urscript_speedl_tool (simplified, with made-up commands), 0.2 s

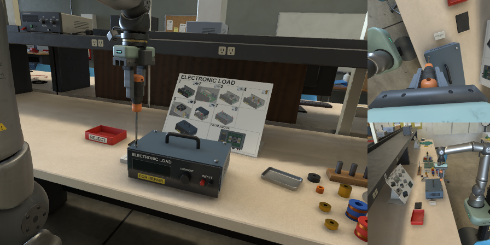R -125 129 653, 0 100 0, 52 0 86, 31. Base. Camera 388, 2 30 95, 100 -6 0

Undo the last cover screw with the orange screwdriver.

speedl(in_tool([0.000, -0.009, 0.000, 0.00, 0.02, -2.19]), a=5)
rq_move(205)
set_base([0.000, 0.000, 0.00])
